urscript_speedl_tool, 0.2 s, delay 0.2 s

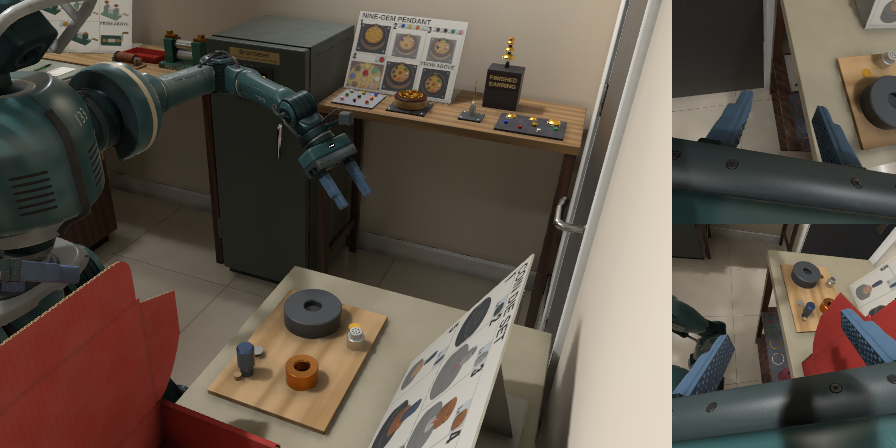R -353 436 602, 58 51 64, 81 -42 -40, 110. L 50 549 1065, 55 70 -46, -67 4 -74, 62. Camera 700, 1 50 87, 100 -3 0

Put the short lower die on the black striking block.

speedl(in_tool([0.000, 0.000, 0.000, 0.00, 0.00, 0.00]), a=5) # right
rq_move(0) # right
speedl(in_tool([0.006, 0.129, 0.045, -0.34, 0.17, 0.20]), a=5) # left
rq_move(111) # left
